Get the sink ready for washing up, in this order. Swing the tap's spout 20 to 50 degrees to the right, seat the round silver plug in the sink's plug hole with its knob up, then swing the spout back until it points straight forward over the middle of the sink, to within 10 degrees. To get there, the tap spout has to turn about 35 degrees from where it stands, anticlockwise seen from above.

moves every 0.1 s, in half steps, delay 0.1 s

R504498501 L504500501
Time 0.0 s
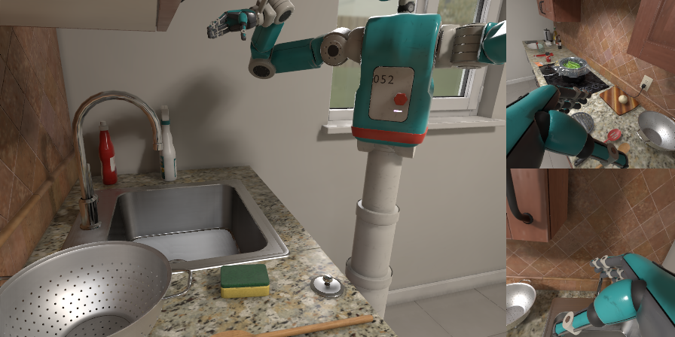C519 R486488445473564428404480519063t510492581i514569582m503570583r492570580l481569568e509503508 L562474385417556494490496599063t510508581i514431582m503430583r492430580l481431568e631484393

R504502501 L504504501e494510498
R504514501e497524490 L504516501e487532495
R504532501e495548484 L504530501e481554494
R504544501e496564482 L504546501e479570493
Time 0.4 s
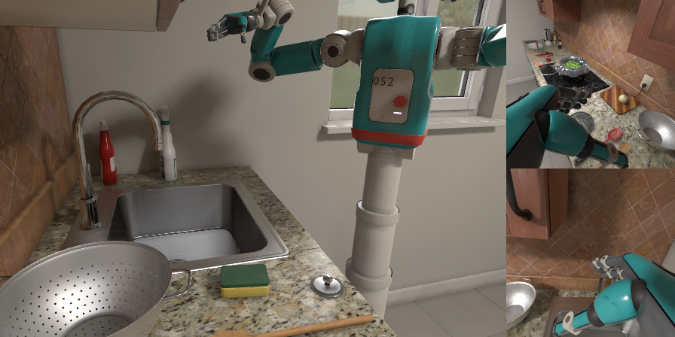C519 R486491445473564428404480519063t510492581i514569582m503570583r492570580l481569568e509505508 L562477385417556494490496599063t510508581i514431582m503430583r492430580l481431568e630486393

R504554501e500574481 L504556501e481576494
R503546503e499562483 L504546501e484562497
R505542504e498554487 L504540501e486556497
R505542504e496554486 L505542504e484556497
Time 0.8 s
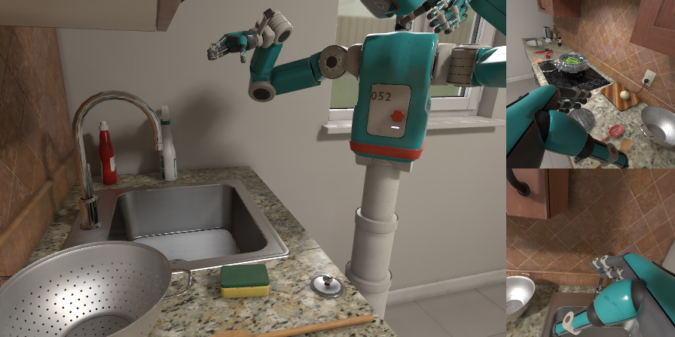C519 R486501445473564428404480519063t510492581i514569582m503570583r492570580l481569568e509519504 L562487384417556494490496599063t510508581i514431582m503430583r492430580l481431568e627500392

R504544501e498558482 L506546502e484562497
R504542501e498556482 L504542501e484560499
R504540501e498554480 L502540501e482556498
R504532501e494548479 L504532501e477552499
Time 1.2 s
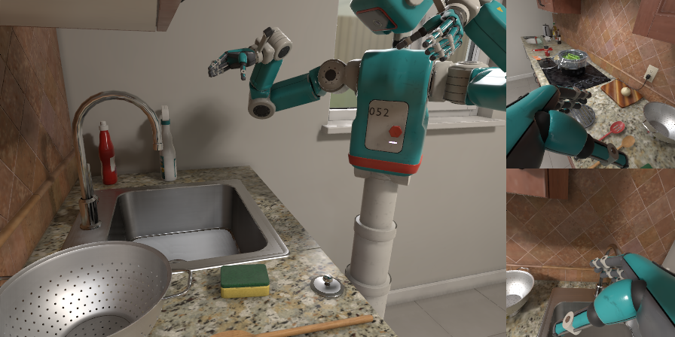C519 R486510445473564428404480519063t510492581i514569582m503570583r492570580l481569568e508531501 L562496385417556494490496599063t510508581i514431582m503430583r492430580l481431568e623513391

R504518501e493532478 L506518502e475540500
Re495516484 Le483520501
hold
hold
